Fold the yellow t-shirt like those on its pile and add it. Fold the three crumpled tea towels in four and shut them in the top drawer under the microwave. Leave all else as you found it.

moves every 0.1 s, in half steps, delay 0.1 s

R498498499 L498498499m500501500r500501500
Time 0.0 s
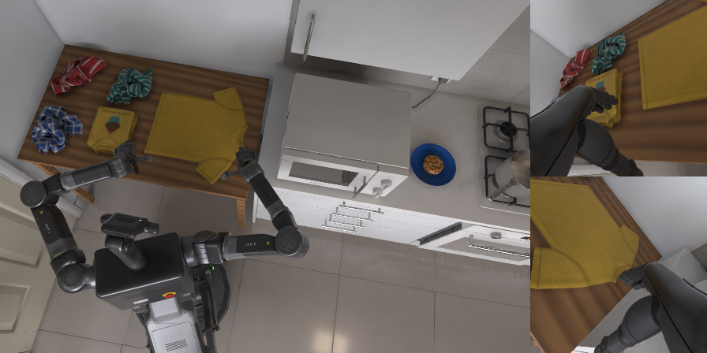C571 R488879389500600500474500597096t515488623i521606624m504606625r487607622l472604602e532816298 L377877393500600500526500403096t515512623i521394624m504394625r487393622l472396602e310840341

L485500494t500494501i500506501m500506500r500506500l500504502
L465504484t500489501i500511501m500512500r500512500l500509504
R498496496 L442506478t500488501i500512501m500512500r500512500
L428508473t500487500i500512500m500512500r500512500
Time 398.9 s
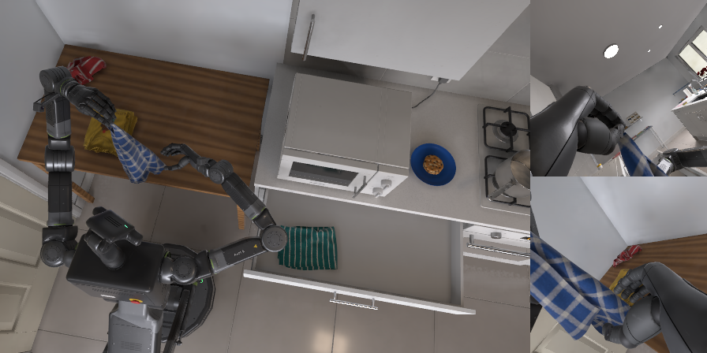C571 R418837377407531479478500597047t515516624i521578625m504578625r488578622l473580609e519847308 L388766377571550451461586532000t515449619i517443625m503447624r488451622l473448609e328825370

R487496488
hold
hold
hold
R508498496 L498498506501494498500
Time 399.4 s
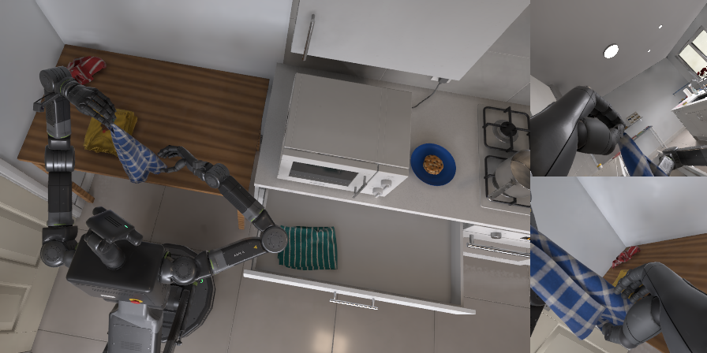C571 R416837375407531481480500598047t515516624i521578625m504578625r488578622l473580609e519845307 L388766377571550451461586532000t515449619i517443625m503447624r488451622l473448609e329825370

R518500496500502497500 L497498515503488500500
R524502495 L495498524503482500500
R524502495501502496500 L497498525504482501500
R525504493 L496498529506480499500
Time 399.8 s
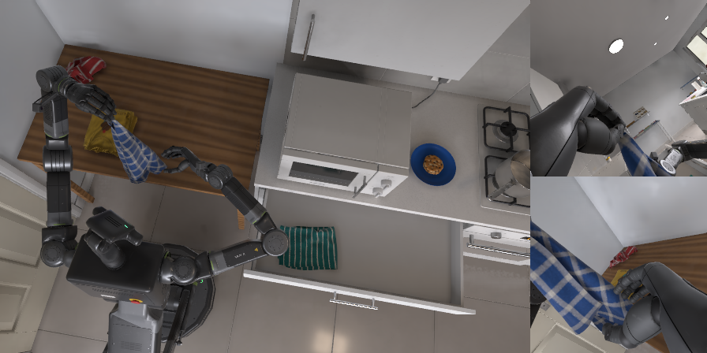C571 R419838375407532482481500598047t515516624i521578625m504578625r488578622l473580609e520845304 L388766381575551458458586529000t515449619i517443625m503447624r488451622l473448609e327824370

R525504493501500496500 L498498530506478499500
R524504495501502496500 L496498532506478499500
R522504497 L495498534504476501500
R521506495 L496500536504474501500
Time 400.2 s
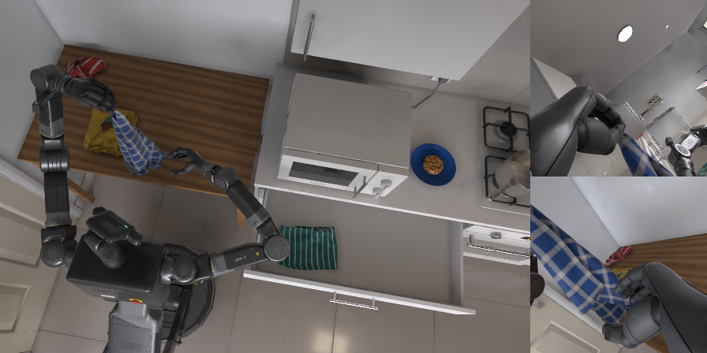C571 R425839374408535484482500598047t515516624i521578625m504578625r488578622l473580609e521847300 L388766389580552471454585526000t515449619i517443625m503447624r488451622l473448609e324823369

R521508495500502497500 L497500538506474499500e480500497
R521508495501502496500 L498502540506474499500e481500499
R520508497501502496500 L497500542506472499500e481502496
R517508497501500496500e503498490 L498502543506472499500e481504499
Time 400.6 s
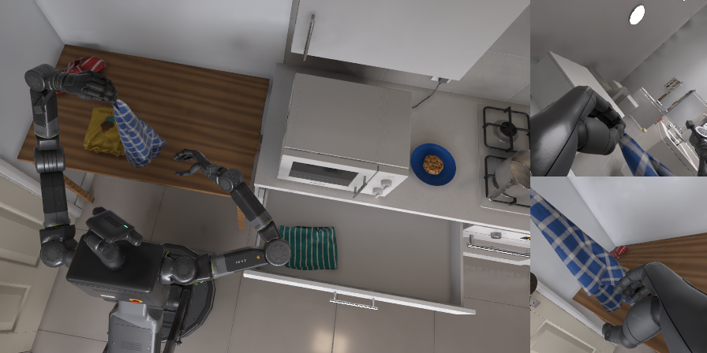C571 R430841374408536485484500599047t515516624i521578625m504578625r488578622l473580609e522847296 L388767398584553489450584520000t515449619i517443625m503447624r488451622l473448609e321823369

R515508496501500496500 L499500546506470499500
R515508496502502497500 L498502550504470501500
R512510497 L498504553502470504500
R510510497501502496500 L500508562501468506500
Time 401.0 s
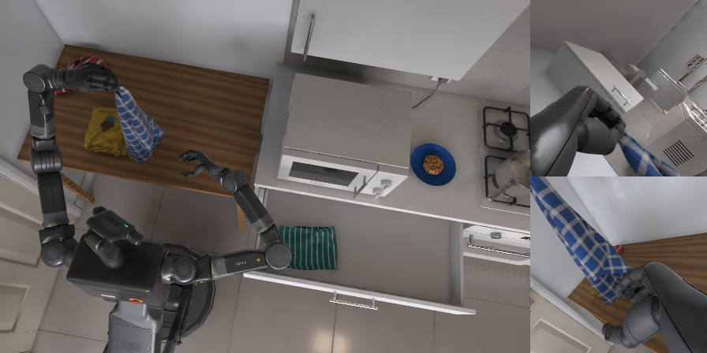C571 R434843373409539486485500599047t515516624i521578625m504578625r488578622l473580609e523848293 L389768409584553508446583511000t515449619i517443625m503447624r488451622l473448609e317823368

R508510499 L500512567502466507500
R506510499501502496500 L501516570502468507500
R504512501 L502520566501468506500
R503512500501502496500 L502522558501466506500
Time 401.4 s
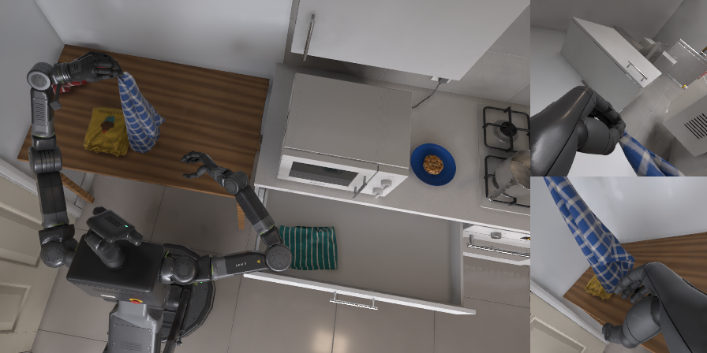C571 R436846374410541487486500599047t515516624i521578625m504578625r488578622l473580609e523848292 L389771424577557527441581499000t515449619i517443625m503447624r488451622l473448609e318821368

R503514500 L501526550501466506500
R503514500501500496500 L500528537501468506500e476512502
R502514501501500496500 L500532520500474507500e468514499
R502514501501502496500 L499540502499492509500
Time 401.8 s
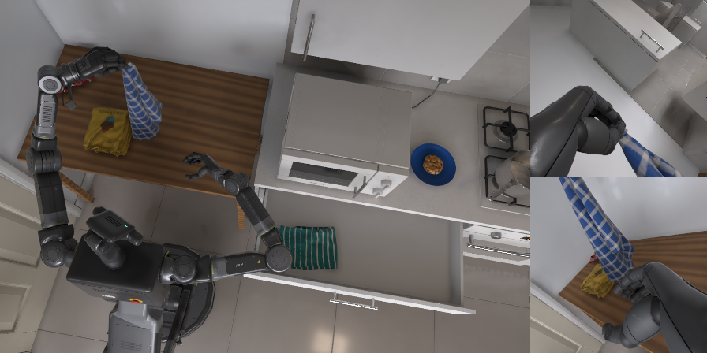C571 R437849374411543488486500599047t515516624i521578625m504578625r488578622l473580609e523848291 L389777435567560544439578485000t515449619i517443625m503447624r488451622l473448609e316823368

R502520501 L499556494495508511500
R503518502500502497500 L501562486493518510500
R503518502501500496500 L504568478493522510500
R502518501501500496500 L503570472492522511500
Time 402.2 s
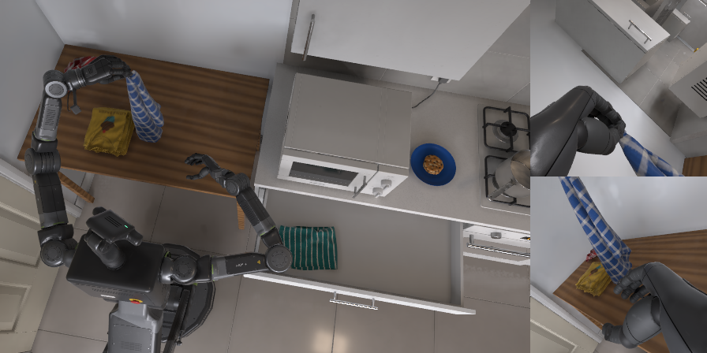C571 R438854375411545489488500599047t515516624i521578625m504578625r488578622l473580609e524849290 L390789433564566538433573486000t515449619i517443625m503447624r488451622l473448609e312828369

R503520502501502496500 L504564471492522511500
R503520502 L502556467492524511500
R503520502501502496500 L502552464495526511500e496516505
R500522503 L502544457495526511500e496516502
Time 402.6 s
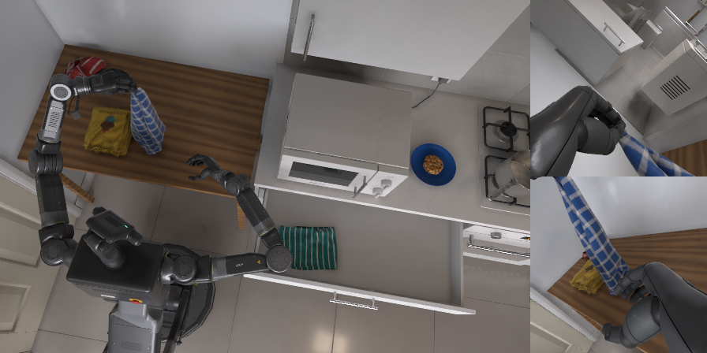C571 R439858376413547489488500599047t515516624i521578625m504578625r488578622l473580609e524850290 L391803427564573524426567494000t515449619i517443625m503447624r488451622l473448609e311835370

R500522503 L500542453495524511500e496514505
R500522503501502496500 L501536448495526511500
R502524504 L499538450493526512500
R499522504501502496500 L501530451495524511500
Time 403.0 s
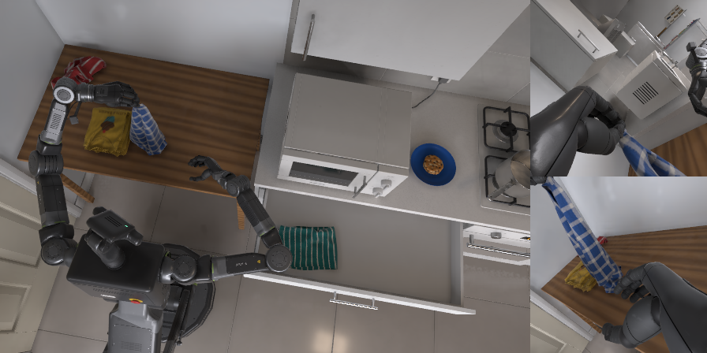C571 R439863377414550491489500599047t515516624i521578625m504578625r488578622l473580609e524851290 L392812417561579510421560506000t515449619i517443625m503447624r488451622l473448609e309839371

R499524504 L503528452496522509500
R499524504502500497500 L501526454497520508500
R499524504 L500524456497518508500
R499522504501502496500 L501520458497516508500
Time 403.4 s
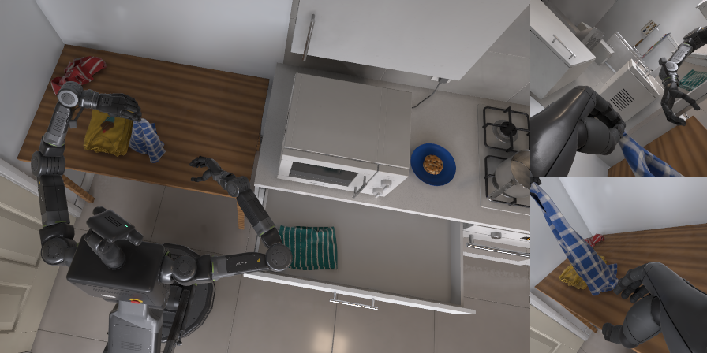C571 R440869378415552491490500599047t515516624i521578625m504578625r488578622l473580609e524852290 L392818407556583499418555516000t515449619i517443625m503447624r488451622l473448609e310843371

R498522503 L502518457497516508500
R499514502 L501516458498516506500
L501514461498516506500
R498498499 L500512466499514504500
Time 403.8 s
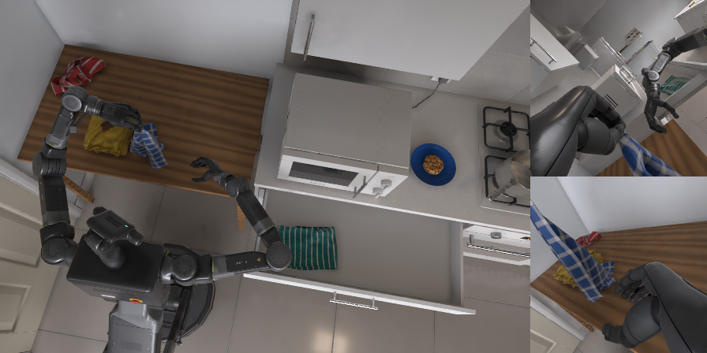C571 R440873379415553492491500600047t515516624i521578625m504578625r488578622l473580609e523853291 L393822399551586491418552524000t515449619i517443625m503447624r488451622l473448609e309845371

L501508468499512504500
L498504479e496496499
L497500490499502502500e497496498
hold
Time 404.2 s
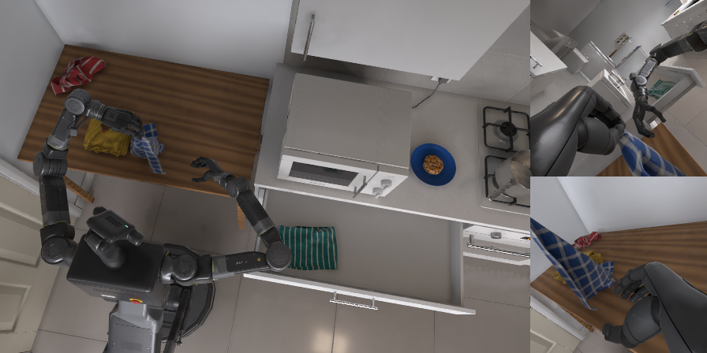C571 R440873379415553492491500600047t515516624i521578625m504578625r488578622l473580609e523853291 L393824394548587487418549530000t515449619i517443625m503447624r488451622l473448609e310846372

hold
hold
hold
hold
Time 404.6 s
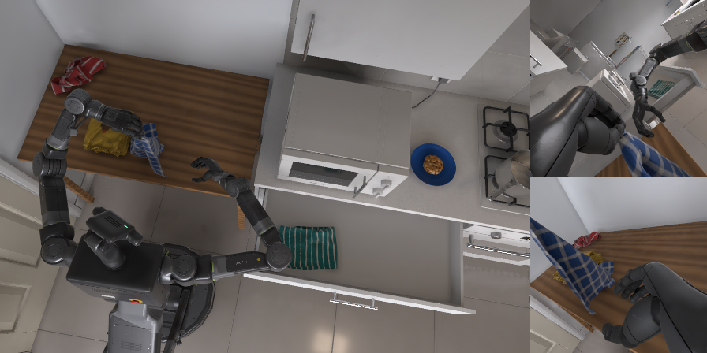C571 R440873379415553492491500600047t515516624i521578625m504578625r488578622l473580609e523852291 L393825394548587487418549529000t515449619i517443625m503447624r488451622l473448609e309846371

hold
hold
hold
hold
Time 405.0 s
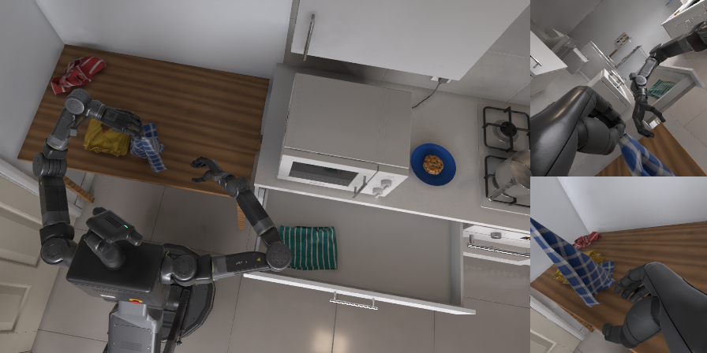C571 R440873379415553492491500600047t515516624i521578625m504578625r488578622l473580609e523852291 L393824394548587487418549529000t515449619i517443625m503447624r488451622l473448609e309846371

hold
hold
hold
hold
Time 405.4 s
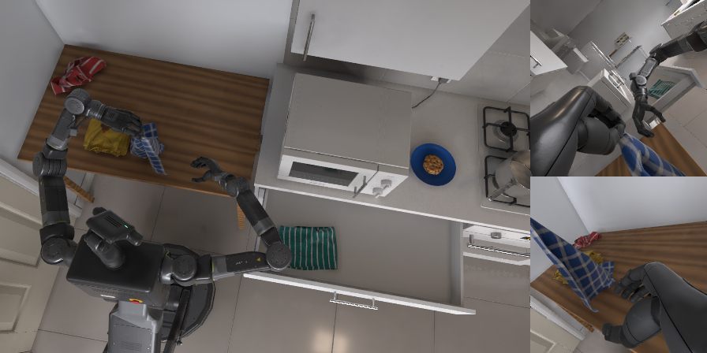C571 R440873379415553492491500600047t515516624i521578625m504578625r488578622l473580609e523852291 L393824394548587487418549529000t515449619i517443625m503447624r488451622l473448609e309846371

hold
hold
hold
hold
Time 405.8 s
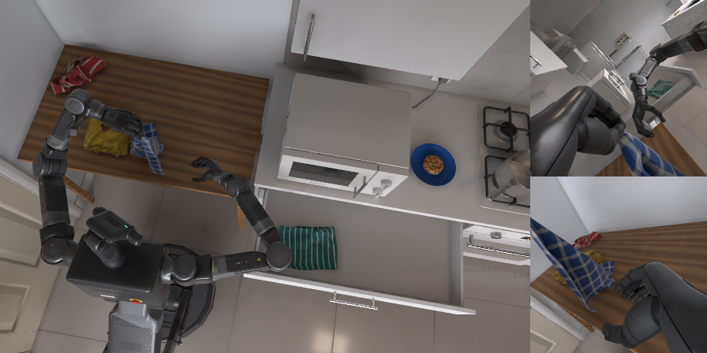C571 R440873379415553492491500600047t515516624i521578625m504578625r488578622l473580609e523852291 L393824394548587487418549529000t515449619i517443625m503447624r488451622l473448609e309846371

hold
hold
hold
hold
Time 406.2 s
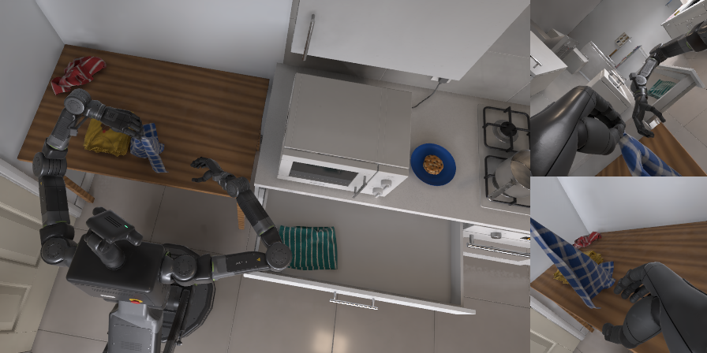C571 R440873379415553492491500600047t515516624i521578625m504578625r488578622l473580609e523852291 L393824394548587487418549529000t515449619i517443625m503447624r488451622l473448609e309846371

hold
hold
hold
hold
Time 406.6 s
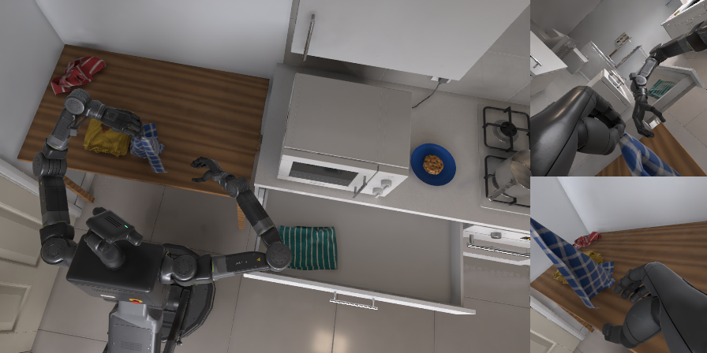C571 R440873379415553492491500600047t515516624i521578625m504578625r488578622l473580609e523852291 L393824394548587487418549529000t515449619i517443625m503447624r488451622l473448609e309846371

hold
hold
hold
hold
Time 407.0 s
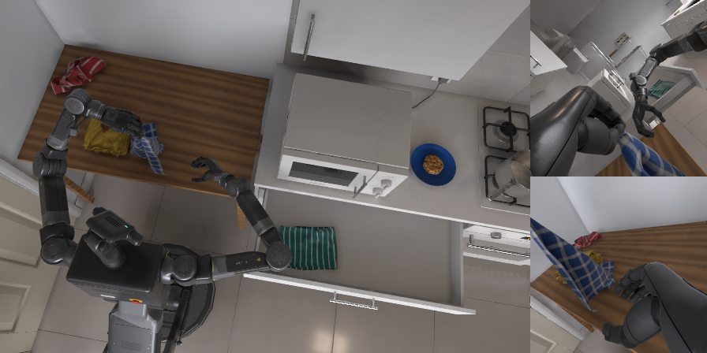C571 R440873379415553492491500600047t515516624i521578625m504578625r488578622l473580609e523852291 L393824394548587487418549529000t515449619i517443625m503447624r488451622l473448609e309846371

hold
hold
hold
hold
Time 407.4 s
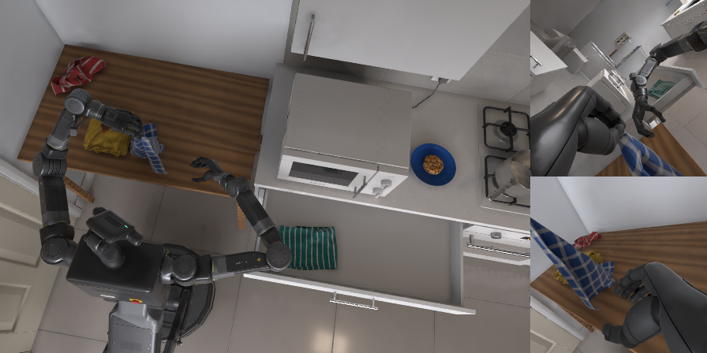C571 R440873379415553492491500600047t515516624i521578625m504578625r488578622l473580609e523852291 L393824394548587487418549529000t515449619i517443625m503447624r488451622l473448609e309846371

hold
hold
hold
hold
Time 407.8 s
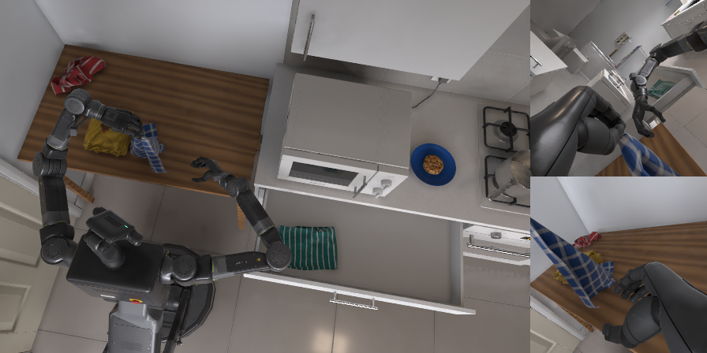C571 R440873379415553492491500600047t515516624i521578625m504578625r488578622l473580609e523852291 L393824394548587487418549529000t515449619i517443625m503447624r488451622l473448609e309846371

hold
hold
hold
hold
R490502500500504497500
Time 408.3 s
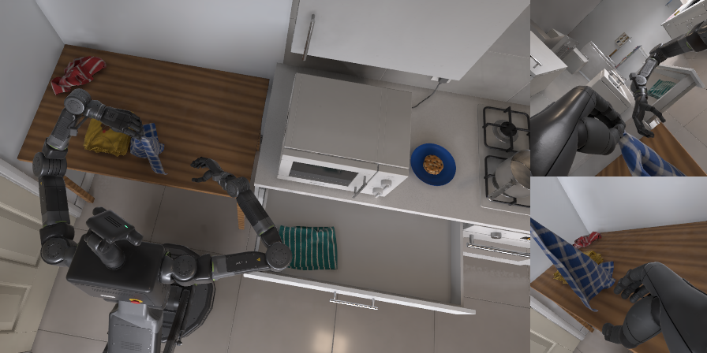C571 R440873379415553492491500600047t515516624i521578625m504578625r488578622l473580609e523852291 L393824394548587487418549529000t515449619i517443625m503447624r488451622l473448609e309846371

R483510503500506497500
R476514505501510498500
R472518507500512497500
R468520506500512497500
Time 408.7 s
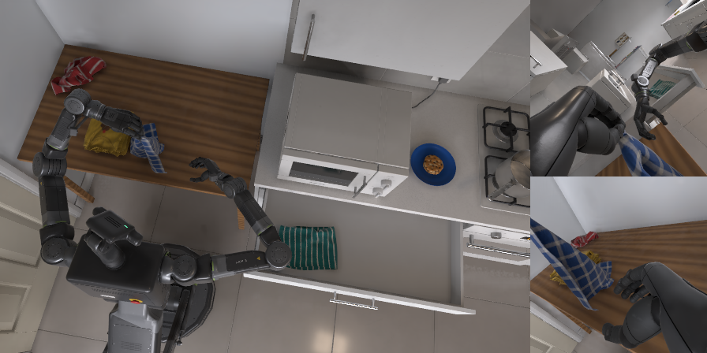C571 R438875380416554496495500600047t515516624i521578625m504578625r488578622l473580609e523852292 L393824394548587487418549529000t515449619i517443625m503447624r488451622l473448609e309846371

R468522506500514497500
R468522506500514497500
R468522506501514496500e494496528
R468522506501512496500e492500531
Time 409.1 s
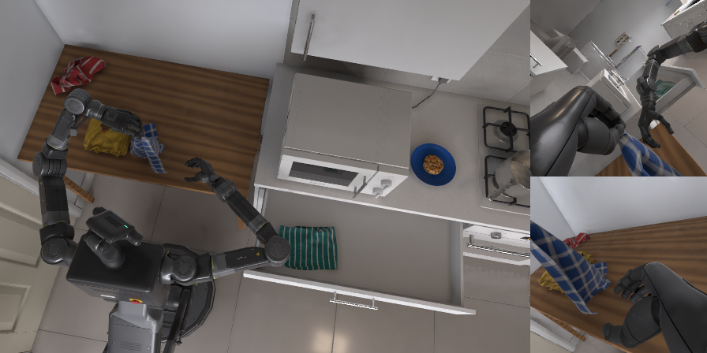C571 R431880382417555503504501600047t515516624i521578625m504578625r488578622l473580609e522852297 L393824394548587487418549529000t515449619i517443625m503447624r488451622l473448609e309846371

R471518506501512498500
R475516507501512498500
R480512503501510498500
R489506502
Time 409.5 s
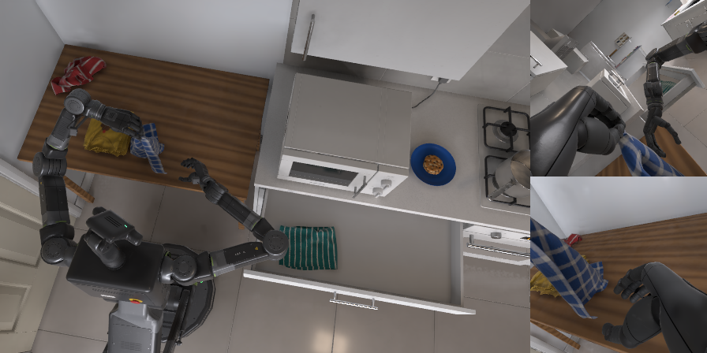C571 R426885384418557510512500599047t515516624i521578625m504578625r488578622l473580609e521854302 L393824394548587487418549529000t515449619i517443625m503447624r488451622l473448609e309846371

hold
hold
R498496499
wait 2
R494500498500500503500
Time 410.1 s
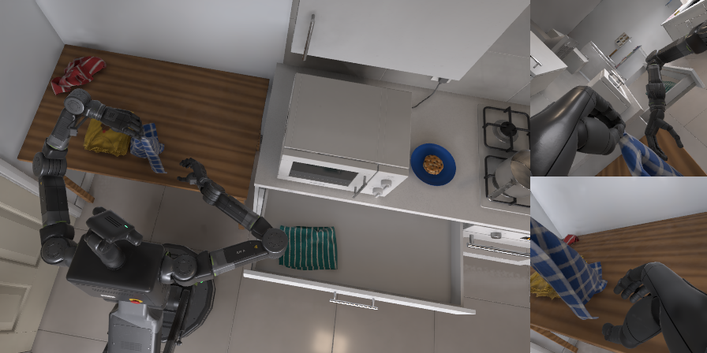C571 R424886385419557512515500599047t515516624i521578625m504578625r488578622l473580609e520855304 L393824394548587487418549529000t515449619i517443625m503447624r488451622l473448609e309846371

R487504498500498507500
R480508497500496510500
R478510499502496511500
R477512498502496514500
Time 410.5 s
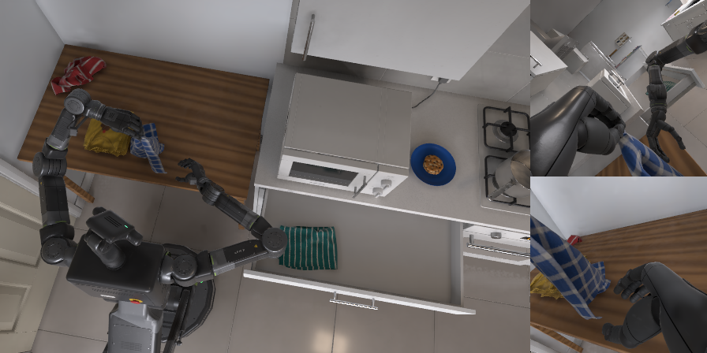C571 R422887384416554511513500599047t515516624i521578625m504578625r488578622l473580609e520856305 L393824394548587487418549529000t515449619i517443625m503447624r488451622l473448609e309846371

R472512497502494514500
R470512498501494516500
R468514499502494514500
R468516499502498511500
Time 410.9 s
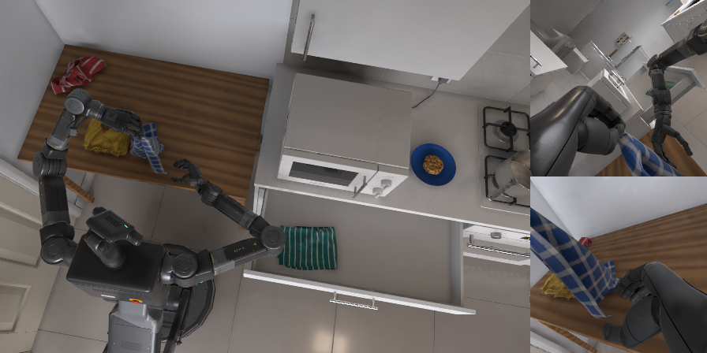C571 R417889384411545508509500600047t515516624i521578625m504578625r488578622l473580609e518862307 L393824394548587487418549529000t515449619i517443625m503447624r488451622l473448609e309846371

R468514499
R468512499
R471512499
R474512498
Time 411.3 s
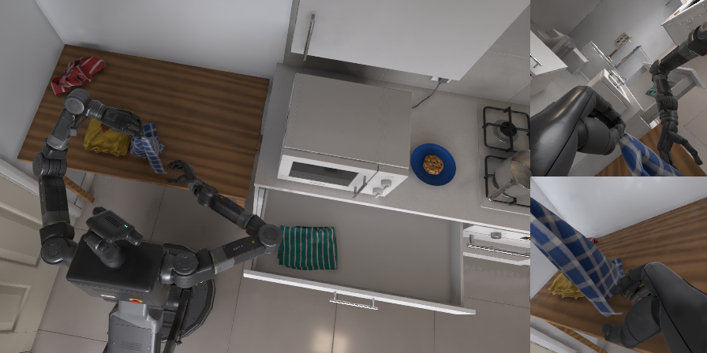C571 R410892385409540508508500600047t515516624i521578625m504578625r488578622l473580609e516870310 L393824394548587487418549529000t515449619i517443625m503447624r488451622l473448609e309846371

R478508499e489510519
R486504499e493502512
Re498500506
hold
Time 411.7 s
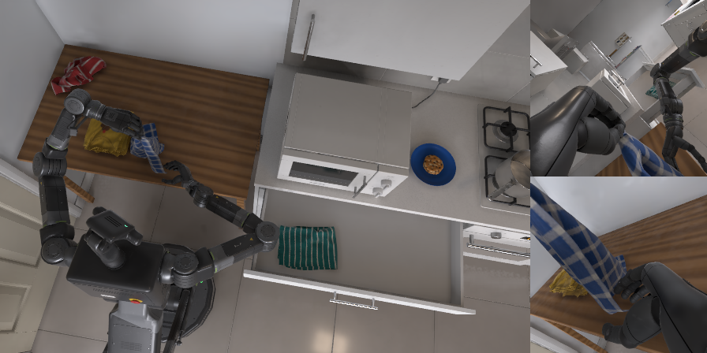C571 R406895385409541508509500600047t515516624i521578625m504578625r488578622l473580609e513873314 L393824394548587487418549529000t515449619i517443625m503447624r488451622l473448609e309846371

hold
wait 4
Rm500499500r500499500l500499500
Rt500504500i500495500m500495500r500494499l500494500
Rm500495500
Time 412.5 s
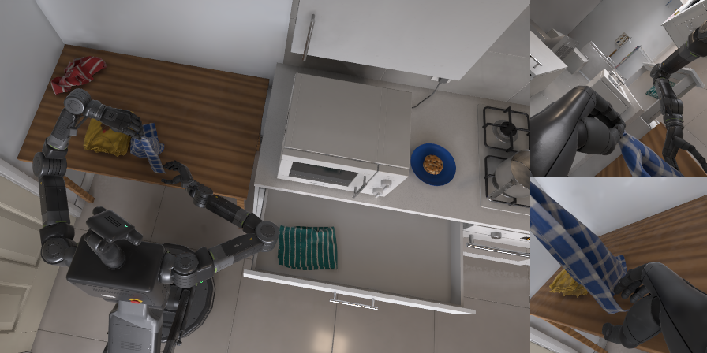C571 R406895385409541508509500600047t515516624i521578625m504578625r488578622l473580609e513873314 L393824394548587487418549529000t515449619i517443625m503447624r488451622l473448609e309846371

Rt500504500i500495500m500495500r500495500l500494500
Rt500504500i500495500m500495500r500496500l500495500
Rt500504500i500495500m500495500r500495500l500495500
Rt500504500i500495500m500495500r500495500l500495500
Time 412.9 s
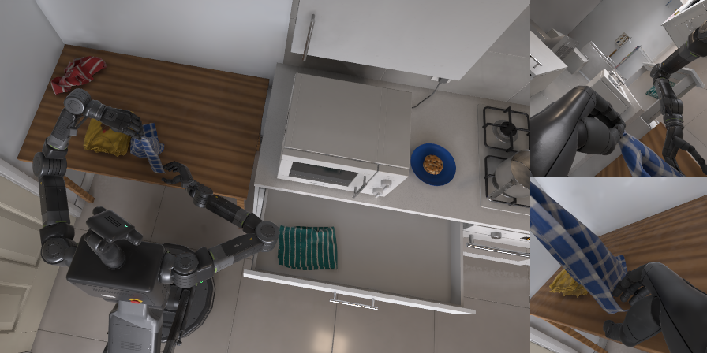C571 R406895385409541508509500600036t515520624i521571625m504571625r488572622l473573609e513873314 L393824394548587487418549529000t515449619i517443625m503447624r488451622l473448609e309846371

Rt500504500i500495500m500495500r500495500l500495500
Rt500504500i500495500m500495500r500495500l500495500
Rt500504500i500495500m500495500r500495500l500496500
Rt500504500i500495500m500494500r500495500l500496500
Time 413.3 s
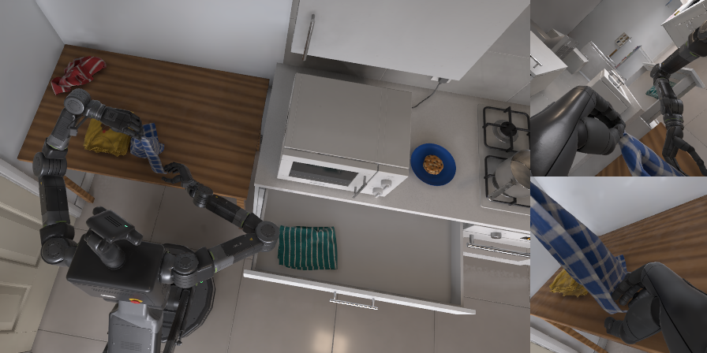C571 R406895385409541508509500600025t515525624i521565625m504565626r488565621l473566609e513873314 L393824394548587487418549529000t515449619i517443625m503447624r488451622l473448609e309846371

Rt500504500i500495500m500494500r500495500l500496500
Rt500504500i500494500m500494500r500495500l500496500
Rt500505500i500494500m500494500r500495500l500496500
Rt500505500i500494500m500494500r500495500l500496500
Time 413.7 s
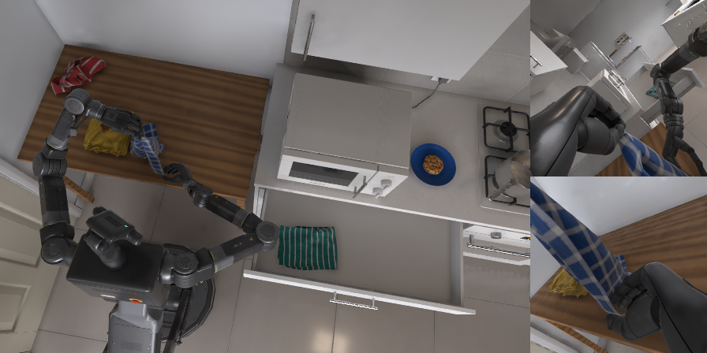C571 R406895385409541508509500600013t515530624i521559626m504558626r488559622l473561609e513873314 L393824394548587487418549529000t515449619i517443625m503447624r488451622l473448609e309846371

Rt500505500i500494500m500494500r500495500l500496500
Rt499505500r500495500l500496500
Rt499505500l500496500
Rt500505500l500497500
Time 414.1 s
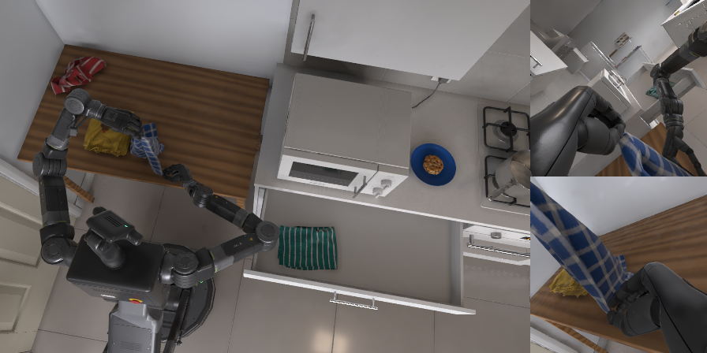C571 R406895385409541508509500600001t515536624i521552626m504551626r488553622l473556609e513873314 L393824394548587487418549529000t515449619i517443625m503447624r488451622l473448609e309846371

Rt500505500
Rt500502499i500499499m500500499
Rt501513495i499490496m500495498r500496500l500495500
Rt503526488i498483493m501491496
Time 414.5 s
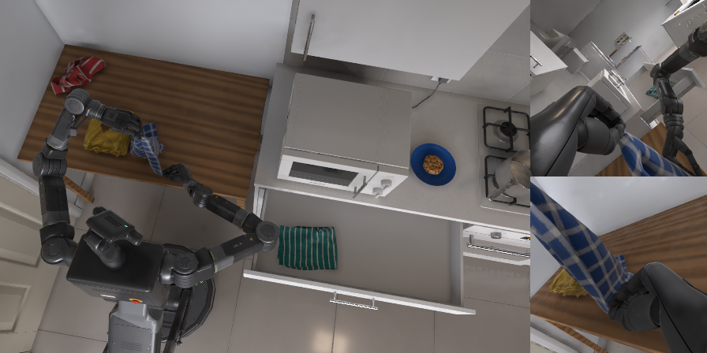C571 R406895385409541508509500600000t515540625i521551626m504550626r488551622l473553609e513873314 L393824394548587487418549529000t515449619i517443625m503447624r488451622l473448609e309846371

Rt505535480i497477489m501489494
Rt506533481i497478489l500499500
Rt506531482
Rt506530483
